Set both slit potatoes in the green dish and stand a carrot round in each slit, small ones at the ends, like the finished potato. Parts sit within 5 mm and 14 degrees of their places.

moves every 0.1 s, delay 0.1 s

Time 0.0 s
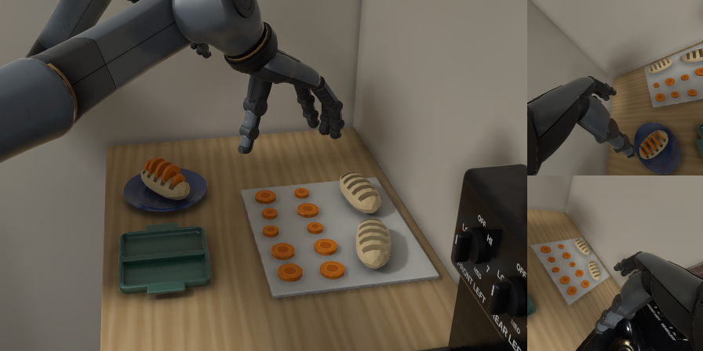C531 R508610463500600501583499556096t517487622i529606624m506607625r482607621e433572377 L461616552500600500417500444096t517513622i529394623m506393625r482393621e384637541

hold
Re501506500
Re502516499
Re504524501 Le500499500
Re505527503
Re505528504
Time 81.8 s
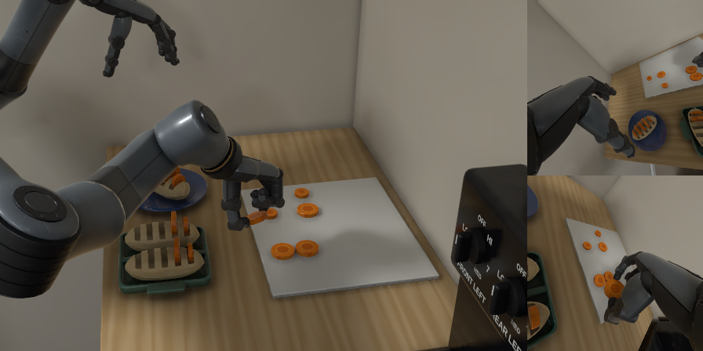C531 R498662489518598488568497573021t517520608i526571609m506544567r487542559e443605392 L448616543500600500417500444096t517513622i529394623m506393625r482393621e370636537

R477497509492489488500
R476498509493489488500
R476499509493489487500
R476499508494489487500
R477499508494488487500
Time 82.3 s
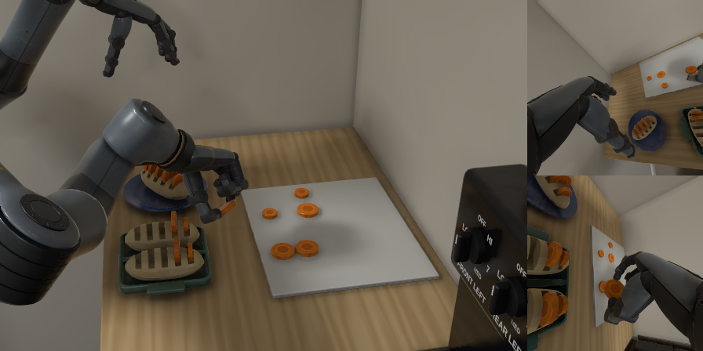C531 R487660493541589481552495585021t517520608i526571609m506544567r487542559e442608393 L448616543500600500417500444096t517513622i529394623m506393625r482393621e370636537

R477501509495488487500e498506502
R477501509496489486500e498506502
R478501508496489486500e496507501
R478502507496488486500
R478503507497488486500
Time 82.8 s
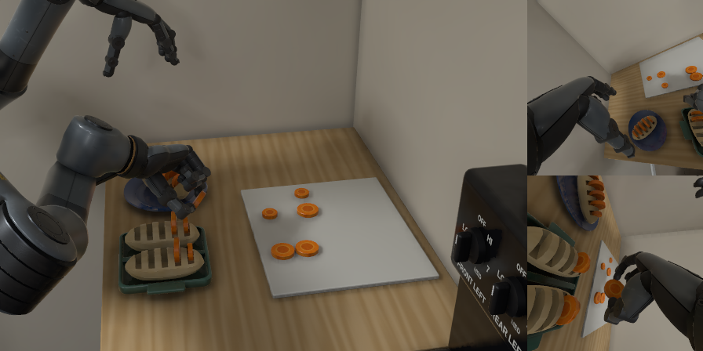C531 R475660498567573484531493595021t517520608i526571609m506544567r487542559e440612394 L448616543500600500417500444096t517513622i529394623m506393625r482393621e370636537

R479504507498489486500
R480505507499489486500
R481506507499488486500
R483509506500488486500
R484511505500489486500
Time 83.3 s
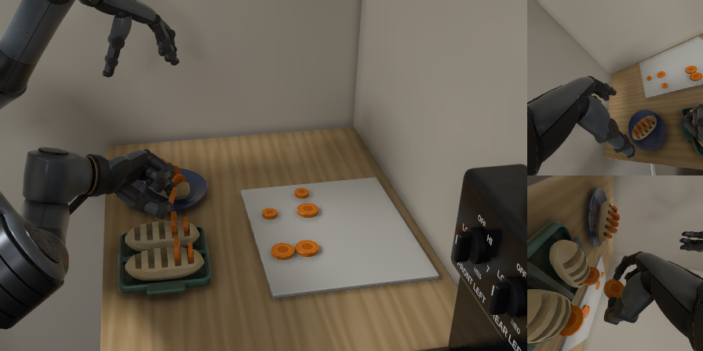C531 R464661503587549500505492600021t517520608i526571609m506544567r487542559e436616394 L448616543500600500417500444096t517513622i529394623m506393625r482393621e370636537

R488512503500490489500
R492511502501492492500
R497509501
R499506501500499499500
R500503500
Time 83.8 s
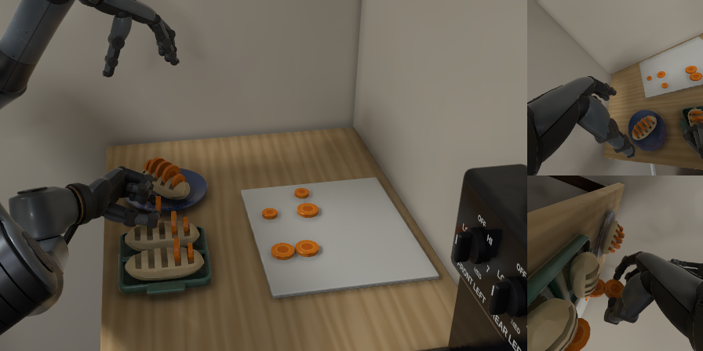C531 R458666505593533514488492599021t517520608i526571609m506544567r487542559e435618393 L448616543501600500417500444096t517513622i529394623m506393625r482393621e370636537

R500501500
hold
hold
R503501501
R505503502501500500500
R503504502
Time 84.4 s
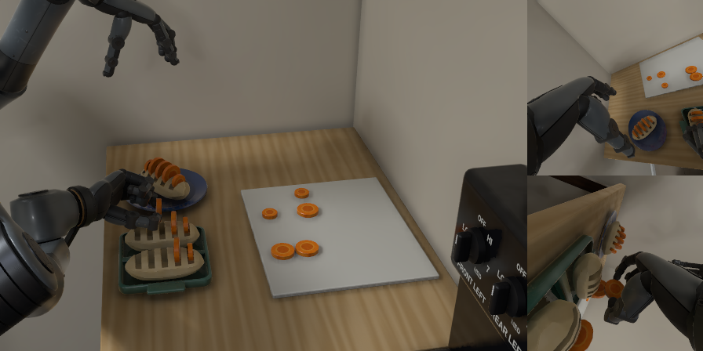C531 R458667505593533514488492599021t517520608i526571609m506544567r487542559e435618394 L448616543501600500417500444096t517513622i529394623m506393625r482393621e370636537

R501503501
R500503500
R499505500
R499508500
R500509500
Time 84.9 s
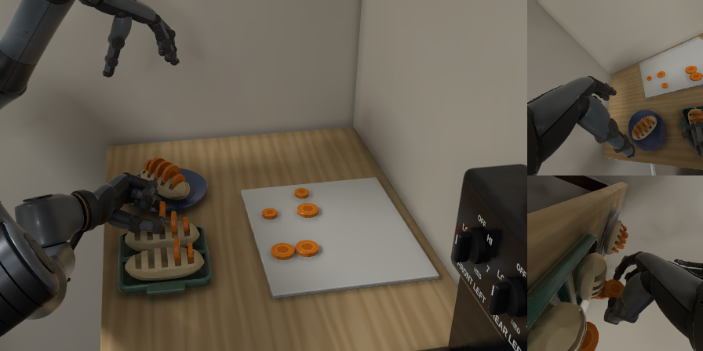C531 R459670505593532515488491599021t517520608i526571609m506544567r487542559e434619395 L448616543501600500417500444096t517513622i529394623m506393625r482393621e370636537

R500509500
R499508499e502501503
R499505500
hold
R500500500
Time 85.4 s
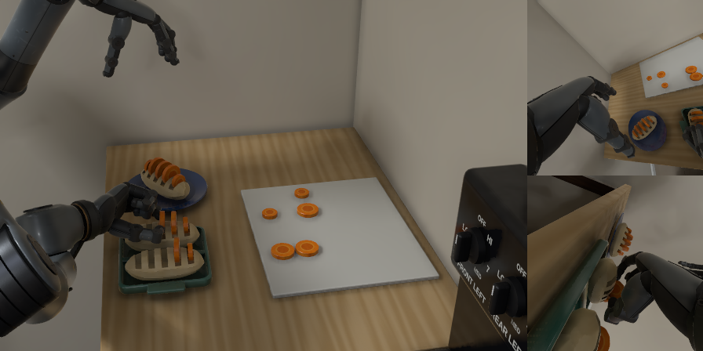C531 R459674505593532515488491599021t517520608i526571609m506544567r487542559e435620396 L448616543500600500417500444096t517513622i529394623m506393625r482393621e370636537

hold
Ri500497499
Rt500501500i500499500
Rt500499500i500501500
Rt500498500i500501500
Rt500498500i500502500
Rt500497500i500502500
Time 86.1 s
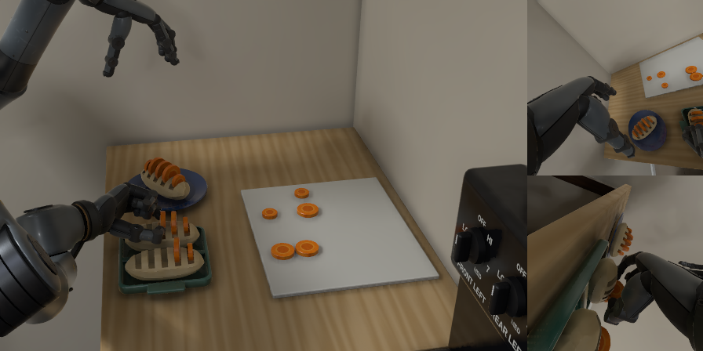C531 R459674505593533515488491599023t517519608i526573609m506544567r487542559e435620396 L448616543501600500417500444096t517513622i529394623m506393625r482393621e370636537

Rt500497500i500503500
Rt500499500m500500502r500499502
Rm500500505r500499505
R500501500m500500506r500499505
R500499500r500499504
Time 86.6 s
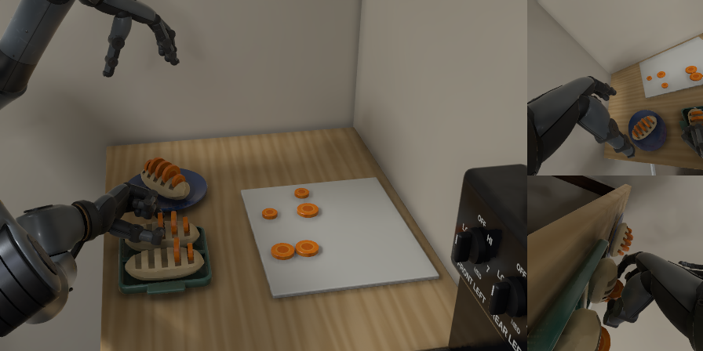C531 R459674505593533515488491599027t517516608i527576610m506544570r487541561e435620396 L448616543501600500417500444096t517513622i529394623m506393625r482393621e370636537

R499492500m500500503r500500503
R498484500500500502500r500500502
R498477499499502507500
R501473498498504511500t500498500i500502499
R510479498499506513500
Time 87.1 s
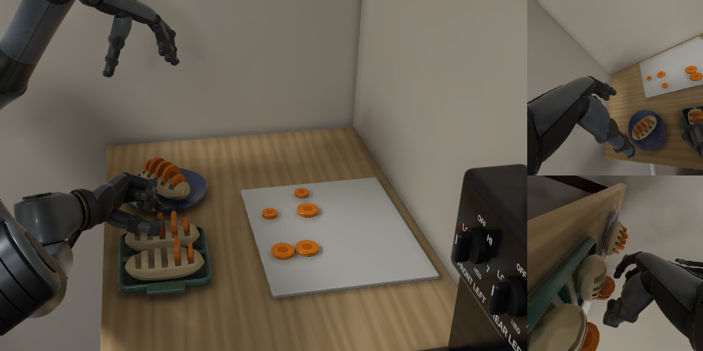C531 R459668505592537513489491599027t517517608i527576610m506544575r487540566e435618394 L448616543500600500417500444096t517513622i529394623m506393625r482393621e370636537

R519489499499507515500
R524496500499508516500
R525499499500509515500
R525501499501509515500e511490504
R524502499501509516500
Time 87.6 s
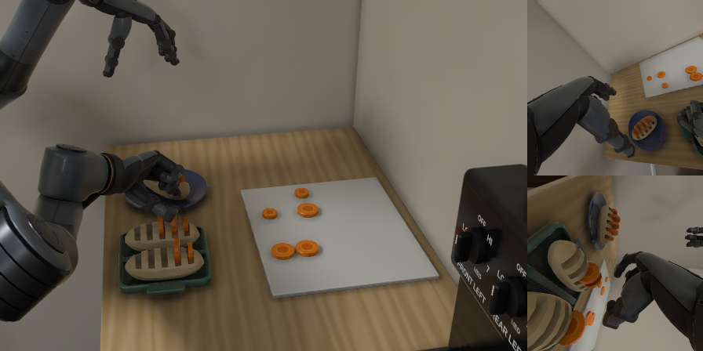C531 R468663504579561501505492600030t517515608i527578609m506544575r487540566e439613393 L448616543500600500417500444096t517513622i529394623m506393625r482393621e370636537

R525502499501509516500
R526502498502509515500
R526503498502509515500
R525502498503508516500
R525502498503508516500
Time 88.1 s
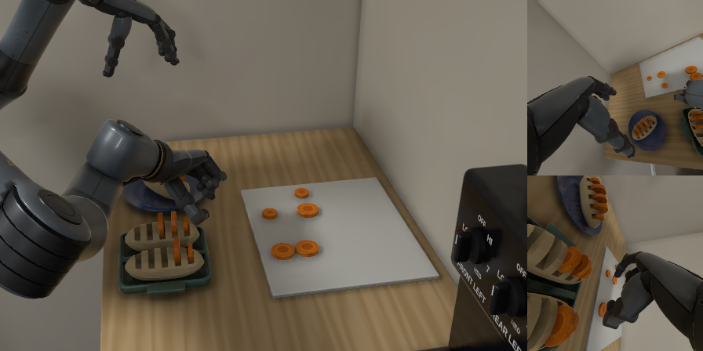C531 R481665503557582491524494597030t517515608i527578609m506544575r487540566e444607396 L448616543501600500417500444096t517513622i529394623m506393625r482393621e370636537

R525503498504508515500
R526504498504509515500
R526505498505509515500
R526505499505508515500
R526506498506508515500
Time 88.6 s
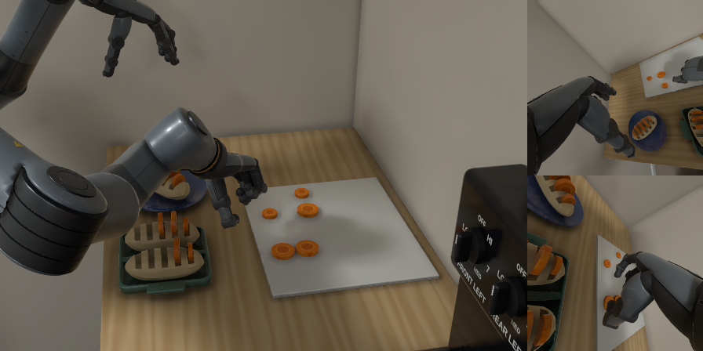C531 R494668502530595491540496591030t517515608i527578609m506544575r487540566e449603399 L448616543501600500417500444096t517513622i529394623m506393625r482393621e370636537

R526507498506508515500
R527508498506508514500
R528510498507508514500
R528513497508508514500
R527516497508508513500
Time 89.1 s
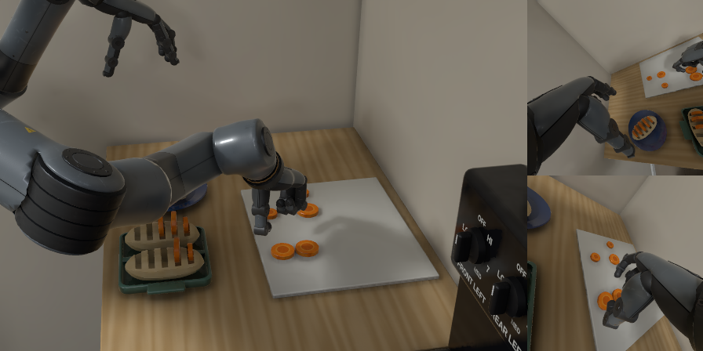C531 R507671502504600499553499585030t517515608i527578609m506544575r487540566e453601405 L448616543501600500417500444096t517513622i529394623m506393625r482393621e370636537

R527518498507508512500
R521517499506506510500e505505519
R515514499505504506500
R507508499502502503500
hold
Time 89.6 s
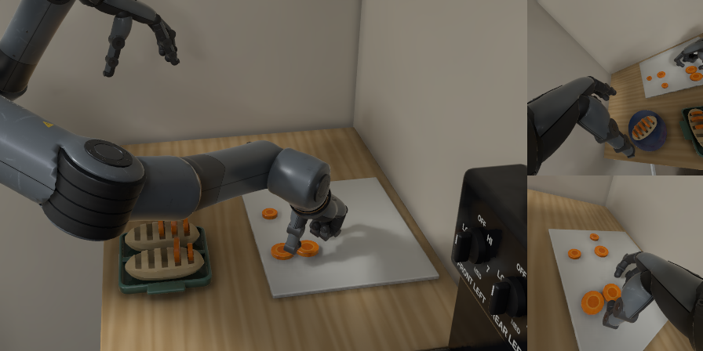C531 R520680501482598513563501578030t517515608i527578609m506544575r487540566e456604414 L448616543501600500417500444096t517513622i529394623m506393625r482393621e370636537

hold
hold
R500506500
R500511499
R500512499
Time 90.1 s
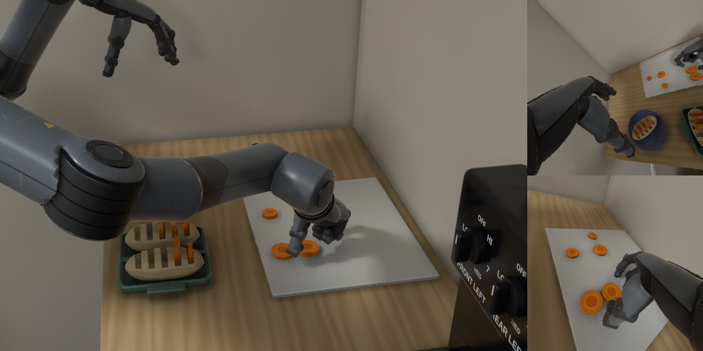C531 R521682501481597514564502577030t517515608i527578609m506544575r487540566e456604415 L448616543501600500417500444096t517513622i529394623m506393625r482393621e370636537

R500509500500500499500t501503500i500497501
R499506500t500508500i499492501
R499503500t500512500i499488500
Rt500510500i499488500
Rt500498500i500499499
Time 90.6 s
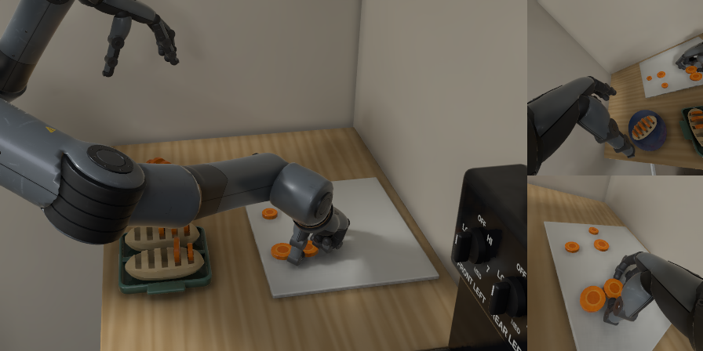C531 R521686501482597514564501577023t517519608i526573609m506544575r487540566e455606417 L448616543501600500417500444096t517513622i529394623m506393625r482393621e370636537

Rt501499499i500499498m500500497r500500498
Rr500500497
Rt501503500i500496499m500500497r500500497
Rt500503500m500500497r500500497
R499501500
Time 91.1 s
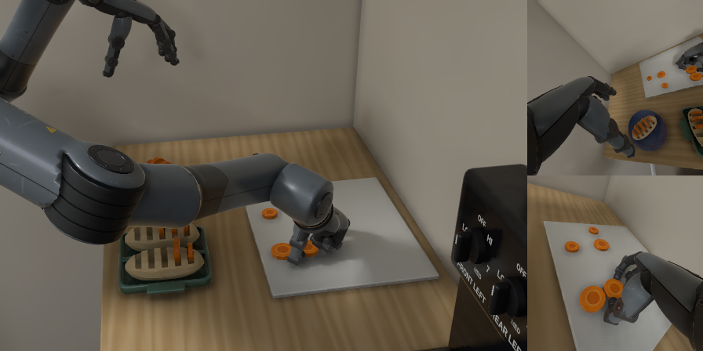C531 R521686501482597514564501577021t517520607i526571609m506544572r487540564e455606417 L448616543501600500417500444096t517513622i529394623m506393625r482393621e370636537

R499494500m500500497r500500497
R499485500499499499500
R499469500497498496500
R496459499496497494500
R489460497494495491500
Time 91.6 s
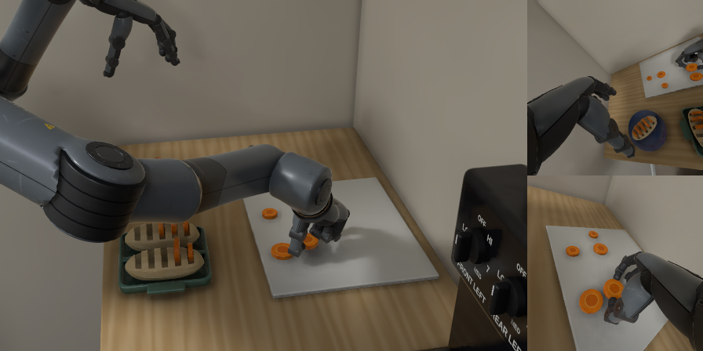C531 R521679501484598511563501578021t517520608i526571609m506544568r487540560e456603413 L448616543500600500417500444096t517513622i529394623m506393625r482393621e370636537

R482468496493493488500
R478478495492492486500
R475486495492492486500
R474491495493492486500e493491483
R474493494494492486500m500500499r500501499
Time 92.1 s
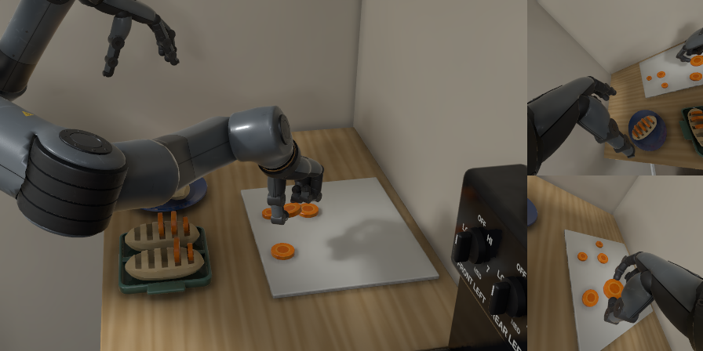C531 R513664498504600499554499584021t517520608i526571609m506544568r487540560e453595402 L448616543500600500417500444096t517513622i529394623m506393625r482393621e370636537

R473494494494492486500
R472496494494492485500
R473497494495492485500
R473498494495491485500
R473498494495492485500
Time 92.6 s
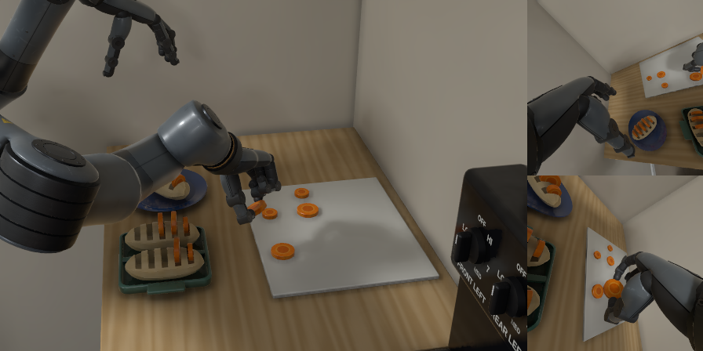C531 R498661494535593490539495592021t517520608i526571609m506544567r487541559e448593393 L448616543500600500417500444096t517513622i529394623m506393625r482393621e370636537

R472499494496492485500
R472500493497492484500
R473500493497491484500
R474501494497491484500
R474501494498492484500
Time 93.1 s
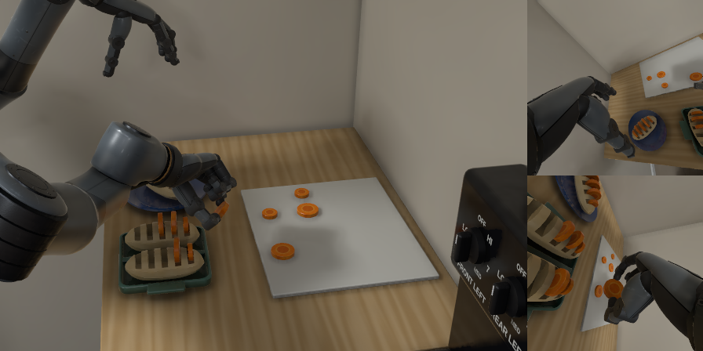C531 R485660491559580491524493597021t517520608i526571609m506544567r487541559e441596386 L448616543500600500417500444096t517513622i529394623m506393625r482393621e370636537

R474502494498492484500e488505490
R475503494499492484500e489505492
R476505494499491484500
R477507494500491484500
R479509495500492485500
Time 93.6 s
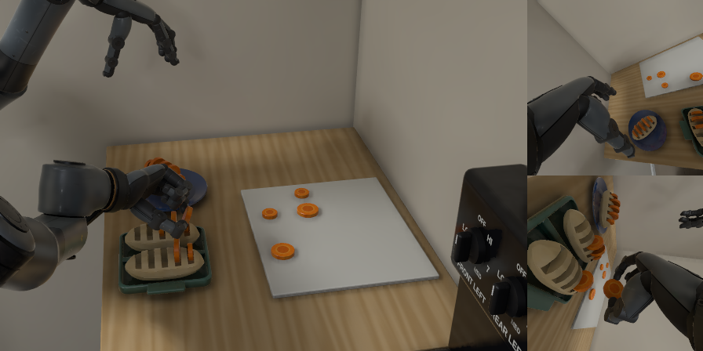C531 R471661487583556501504491600021t517520608i526571609m506544567r487541559e434599381 L448616543500600500417500444096t517513622i529394623m506393625r482393621e370636537

R481511496500492485500
R485511497501493487500
R490512498501494491500
R496509499
R500506500500499499500
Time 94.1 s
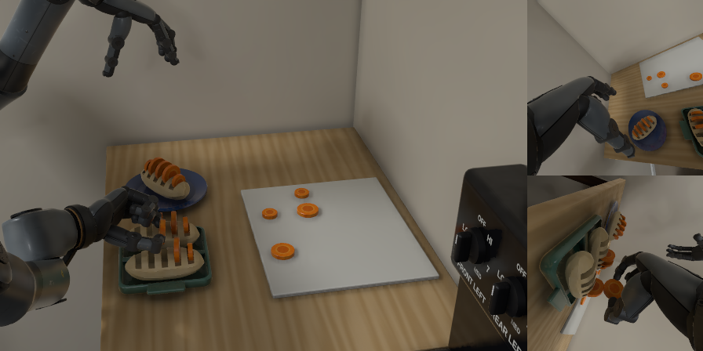C531 R462665486593535513490491599021t517520608i526571609m506544567r487541559e430604379 L448616543501600500417500444096t517513622i529394623m506393625r482393621e370636537

R500503500
R500501500
hold
hold
R501502501
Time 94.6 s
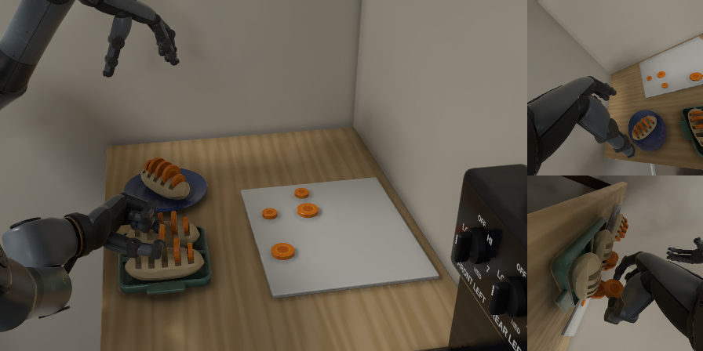C531 R462667485593533515488491599021t517520608i526571609m506544567r487541559e429605380 L448616543501600500417500444096t517513622i529394623m506393625r482393621e370636537

R502504501
R502506501
R501506500
R500507500
R499509500
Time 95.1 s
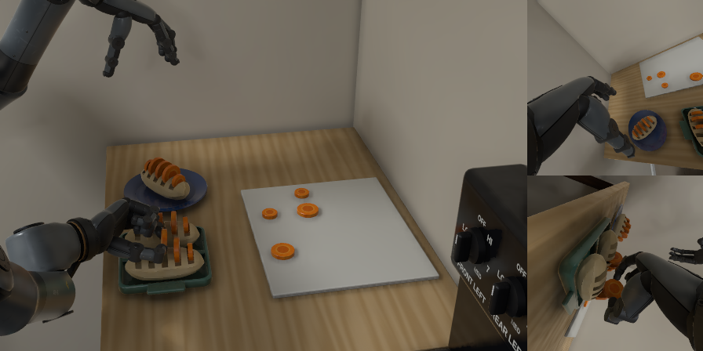C531 R463670486593533515488491599021t517520608i526571609m506544567r487541559e429606380 L448616543500600500417500444096t517513622i529394623m506393625r482393621e370636537

R499509500
R500508500
R500505500
hold
hold
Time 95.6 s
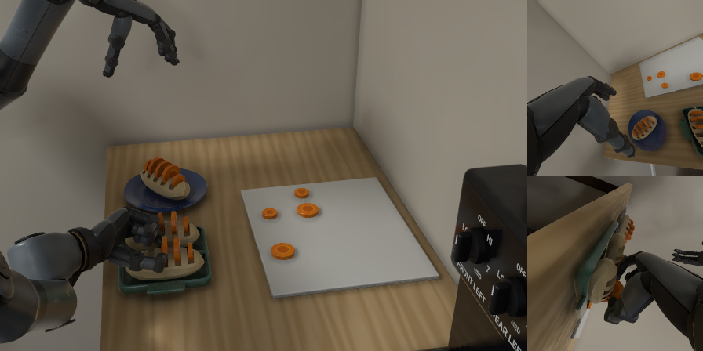C531 R463674486593533515488491599021t517520608i526571609m506544567r487541559e428609381 L448616543500600500417500444096t517513622i529394623m506393625r482393621e370636537

Ri500498499
Rt500501500i500499500
Rt500499500i500501500
Rt500498500i500501500
Rt500498500i500502500
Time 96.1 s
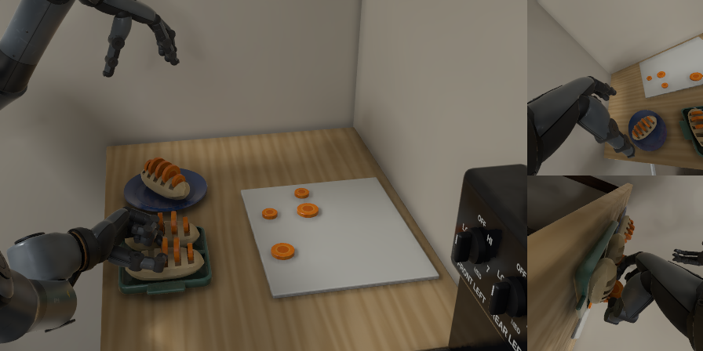C531 R463674486593533515488491599021t517520608i526572609m506544567r487541559e429609381 L448616543501600500417500444096t517513622i529394623m506393625r482393621e370636537

Rt500497500i500502500
Rt500497500i500503500
Rt500498500m500500503r500499503
Rm500500505r500499505
Rm500500506r500499505
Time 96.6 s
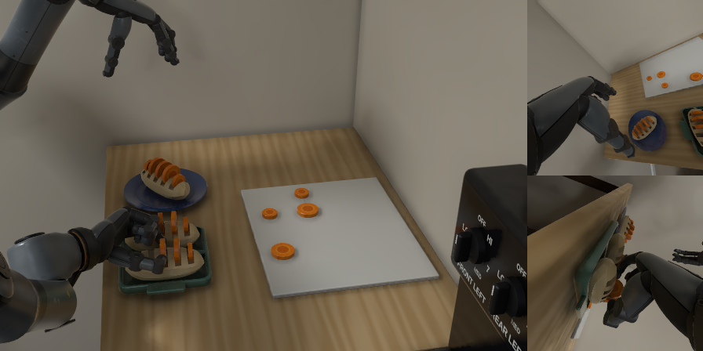C531 R463674486593533515488491599027t517516608i527576609m506544569r487541561e429609381 L448616543501600500417500444096t517513622i529394623m506393625r482393621e370636537

Rr500500504
R499492500m500500503r500500503
R498483500499500502500
R498476500499502507500
R499473501499504511500t500499500i500502500e506479495
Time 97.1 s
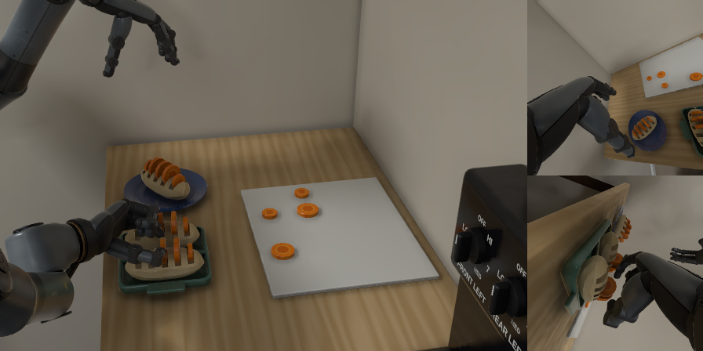C531 R462669485592536514488492599027t517516608i527576609m506544575r487540566e429607380 L448616543500600500417500444096t517513622i529394623m506393625r482393621e370636537

R506480503499507514500
R515490505499509515500
R519497505499510515500
R520499505500510515500
R520500505501511516500
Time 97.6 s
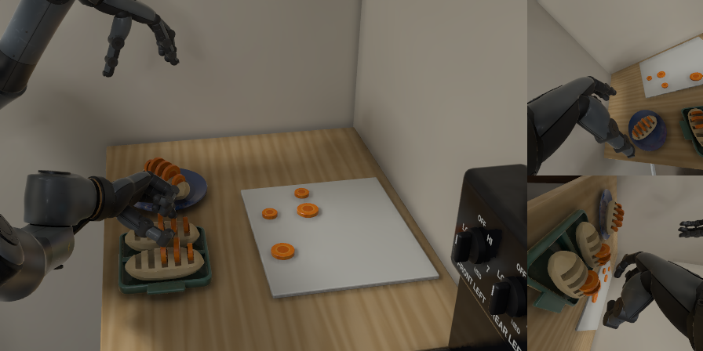C531 R468663487581559500505492600029t517515608i527578609m506544575r487540567e433601380 L448616543501600500417500444096t517513622i529394623m506393625r482393621e370636537

R520501505502511516500
R520501505502510515500
R520501505502510515500
R520502505503510515500
R520502505504510515500
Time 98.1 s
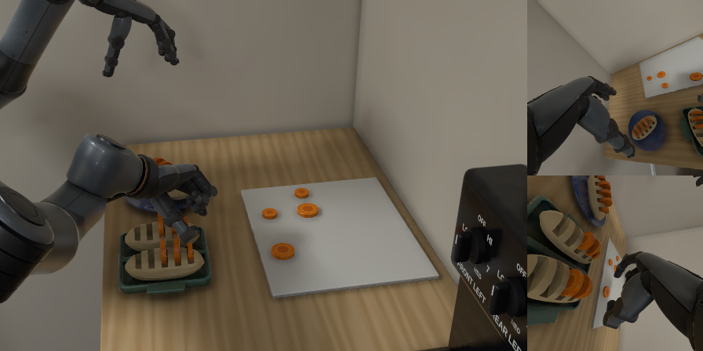C531 R477664489561578490525493597029t517515608i527578609m506544575r487540567e438601385 L448616543501600500417500444096t517513622i529394623m506393625r482393621e370636537

R520502505504510515500
R520502504505510515500e511494509
R521504504505510515500
R521504504506510515500
R520504505507509514500
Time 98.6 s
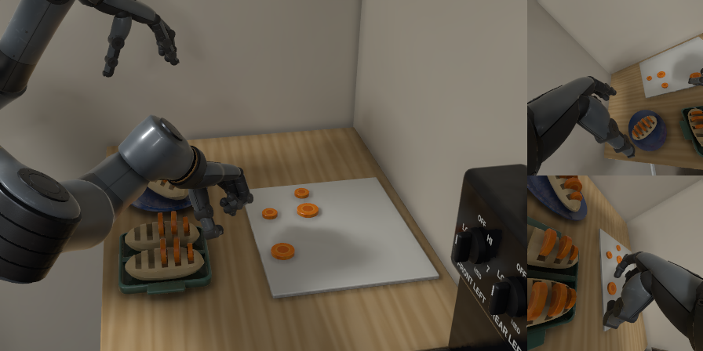C531 R489666492531594488546496589029t517515608i527578609m506544575r487540567e444599390 L448616543501600500417500444096t517513622i529394623m506393625r482393621e370636537

R520505505507509514500
R521507505507510514500
R521509505508510513500
R522511504508510513500
R522512504509509513500
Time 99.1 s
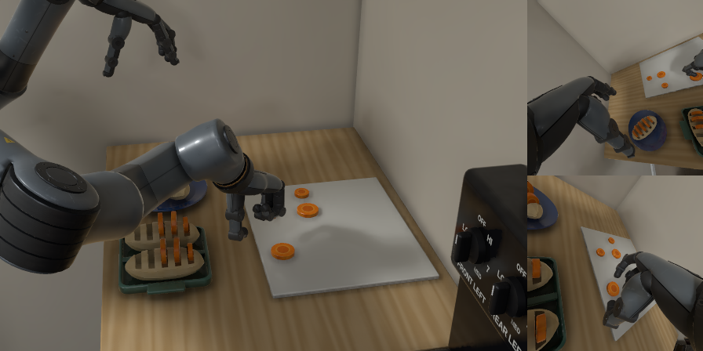C531 R498670495506600497560498580029t517515608i527578609m506544575r487540567e447600395 L448616543501600500417500444096t517513622i529394623m506393625r482393621e370636537

R522516505509509512500
R522519505509509511500
R517519504507507508500
R512515503505504505500
R506509501503502502500
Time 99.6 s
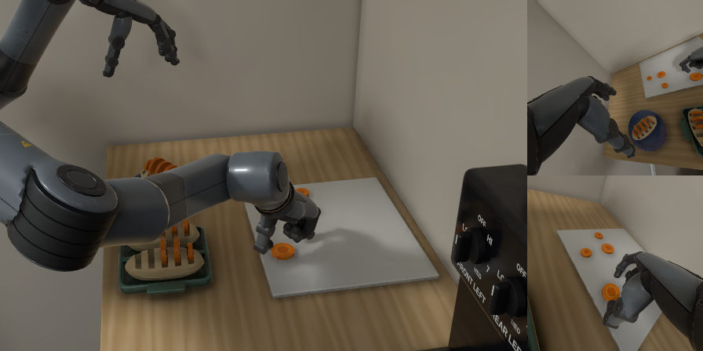C531 R509679498484598514573502569029t517515608i527578609m506544575r487540567e450605403 L448616543500600500417500444096t517513622i529394623m506393625r482393621e370636537

R502503500501501500500
hold
hold
R499506500
R499513500
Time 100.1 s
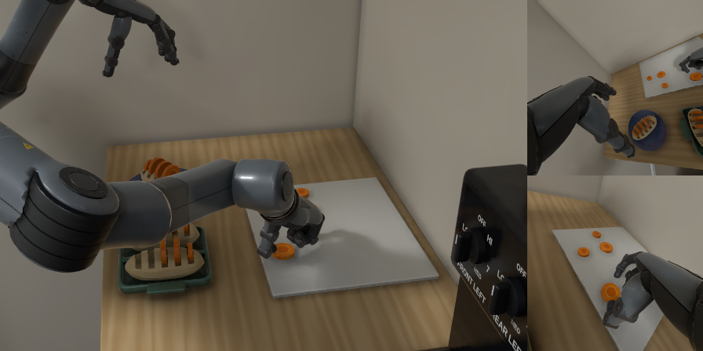C531 R510681499484597516573501568029t517515608i527578609m506544575r487540567e450606404 L448616543501600500417500444096t517513622i529394623m506393625r482393621e370636537

R499513500
R500509500t501503500i500498500
R500506500t500508500i499492500
R499503500t500512500i499489500
R499503499t500510500i499488500
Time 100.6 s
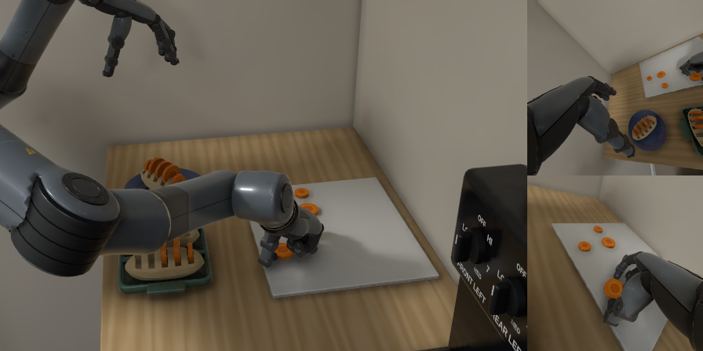C531 R510686499484597516573501568022t517520608i526573609m506544575r487540567e450609406 L447616543501600500417500444096t517513622i529394623m506393625r482393621e370636537

Rt501498500i500499499
Rt501499499i500498498m500500497r500500498
Rr500500497
Rt500502500i500496499m500500497r500500497
Ri500497499m500500497r500500497
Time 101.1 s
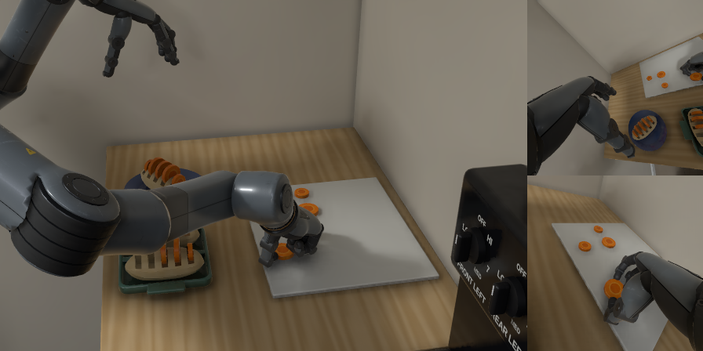C531 R510686499484597516573501568021t517520607i526571609m506544572r487540564e450609406 L448616543501600500417500444096t517513622i529394623m506393625r482393621e370636537

R499501499
R499495499m500500497r500500497
R499484500499499499500
R498468501497497496500
R495457501495495494500m500500499r500501499
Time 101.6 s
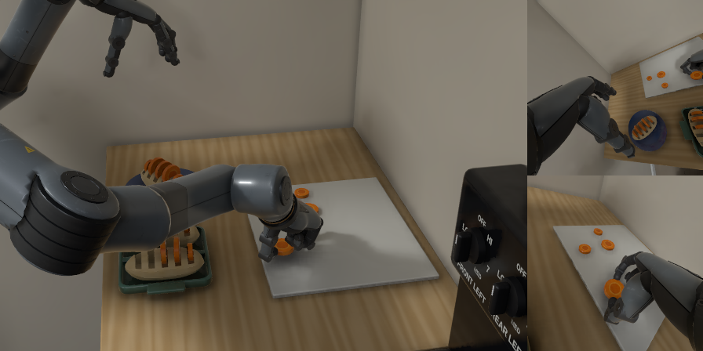C531 R510682499485598515573501569021t517520608i526571609m506544568r487540560e450608405 L448616543500600500417500444096t517513622i529394623m506393625r482393621e370636537

R489459501493493491500e503478488
R483468503491492488500e502481490
R478479503490491487500e499490492
R476486503491491487500e497496493
R475491503492491487500
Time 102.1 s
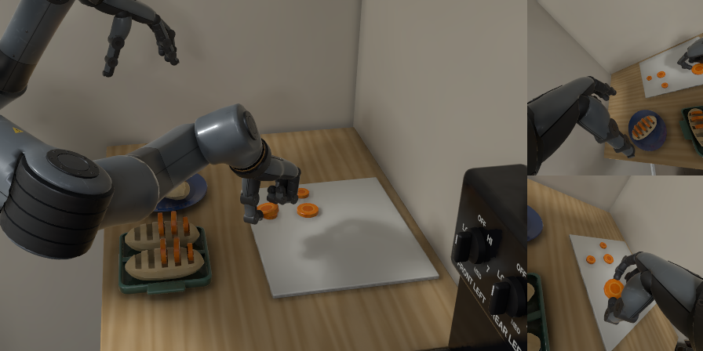C531 R504665499502600501564498577021t517520608i526571609m506544567r487541559e451598399 L448616543500600500417500444096t517513622i529394623m506393625r482393621e370636537

R475493503492491487500
R474495503492491487500
R474496503493491486500
R473497503494490485500
R473498503494490486500
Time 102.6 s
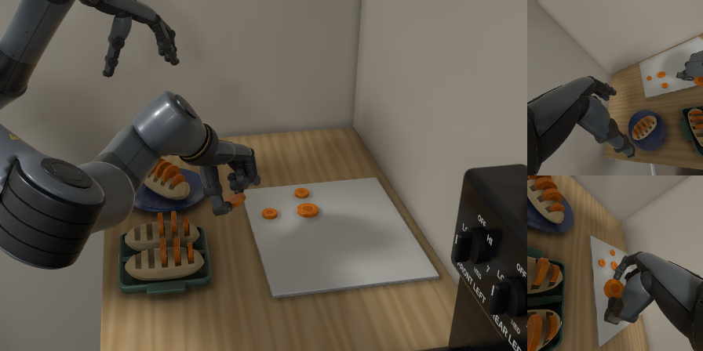C531 R491661500529595489549496587021t517520608i526571609m506544567r487541559e448600396 L448616543500600500417500444096t517513622i529394623m506393625r482393621e370636537

R473498502494491486500
R473499502495491485500
R473500503496490485500
R474500503496490485500
R475500502496491484500
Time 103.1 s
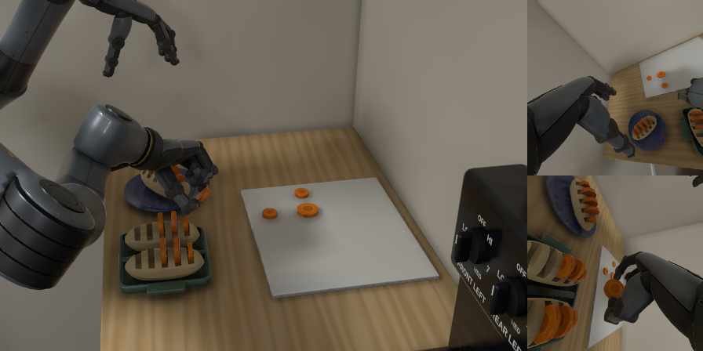C531 R475660501559580488528493596021t517520608i526571609m506544567r487541559e445605395 L448616543500600500417500444096t517513622i529394623m506393625r482393621e370636537

R474502502497491484500
R475503502498490485500e494509500
R475504502498490485500e495508500
R477504502499490484500
R478506502500490484500
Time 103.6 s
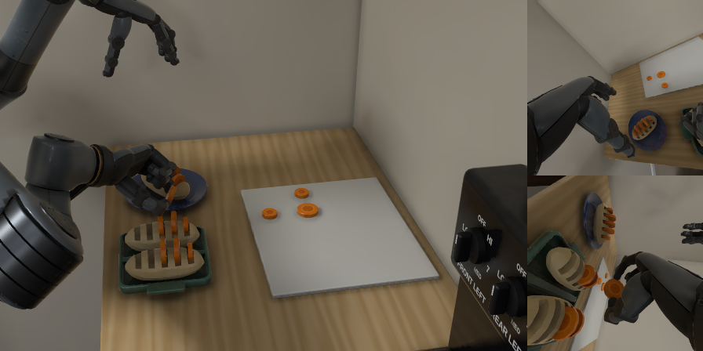C531 R464660502579561496511492599021t517520608i526571609m506544567r487541559e442611395 L448616543500600500417500444096t517513622i529394623m506393625r482393621e370636537

R480509502500490485500
R482511501500491486500
R486512501501492488500
R491512500501494491500
R496510500500497495500
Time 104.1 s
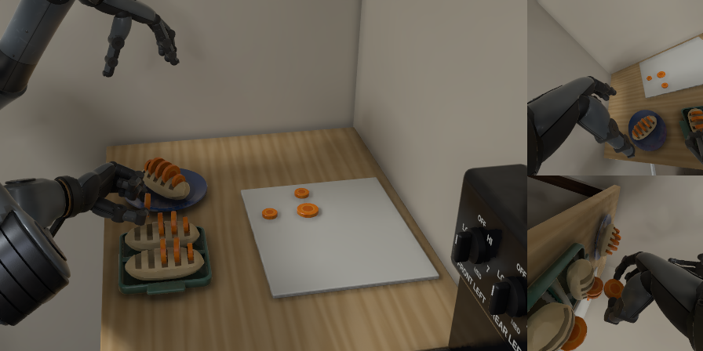C531 R454664504592537512491491599021t517520608i526571609m506544567r487541559e438616395 L448616543501600500417500444096t517513622i529394623m506393625r482393621e370636537

R499507500
hold
Rt501503499i500497500
hold
hold
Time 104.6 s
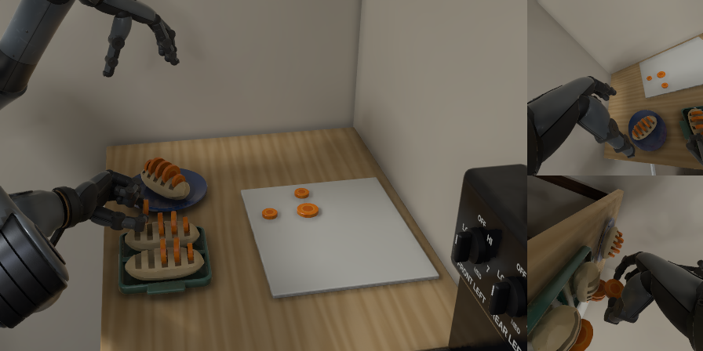C531 R453667504593533514488492599021t517520608i526571609m506544567r487541559e437617395 L448616543501600500417500444096t517513622i529394623m506393625r482393621e370636537

R502503502500499500500
R504506503
R503507502
R501507500
R499508499
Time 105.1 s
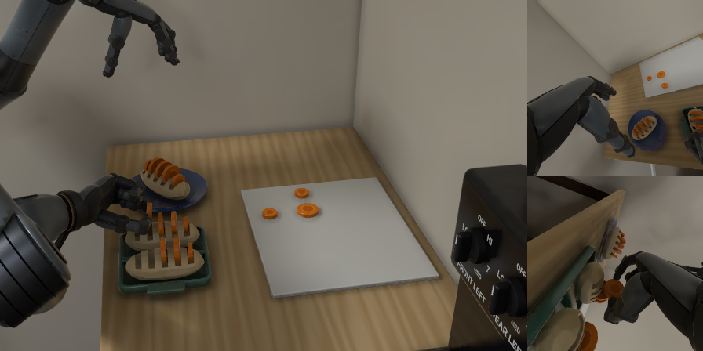C531 R454670505593533515487492599021t517521608i526571609m506544567r487541559e437618396 L448616543500600500417500444096t517513622i529394623m506393625r482393621e370636537

R499509500
R499508500
R499507500
R500505500
hold
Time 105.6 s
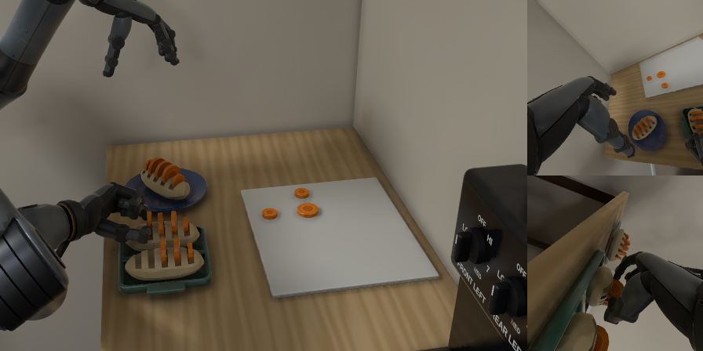C531 R454674504593533515487492599021t517521608i526571610m506544567r487541559e436619397 L448616543500600500417500444096t517513622i529394623m506393625r482393621e370636537

hold
hold
Rt500501499i500498499
Rt499500500i500499500
Rt500499500i500501500
